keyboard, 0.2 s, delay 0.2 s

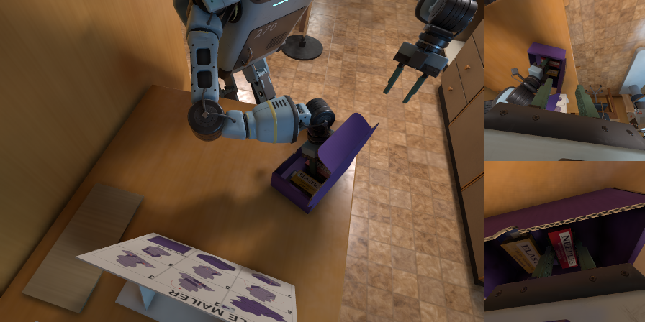R 256 754 507, 19 97 -17, 68 0 74, 40. L 430 512 582, -31 88 -35, 73 -2 -69, 45. Base. Camera 1544, 1 82 57, 100 -1 0

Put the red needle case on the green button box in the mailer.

R> a3 r15 w2 z7 L> a1 f1
